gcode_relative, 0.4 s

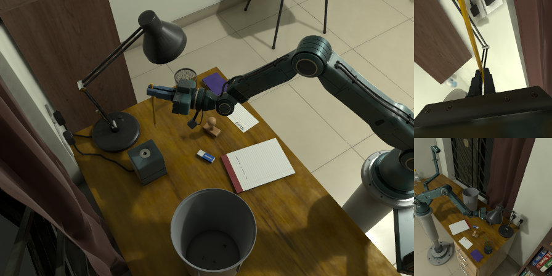R 722 -74 270, 99 5 9, -7 97 24, 6. Camera 407 550 1064, 13 -53 -84, -98 -22 -1

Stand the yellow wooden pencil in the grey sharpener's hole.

G91 G1 X3.9 Y84.9 Z17.5 A-9.4 B0.1 C-0.1 S0.0
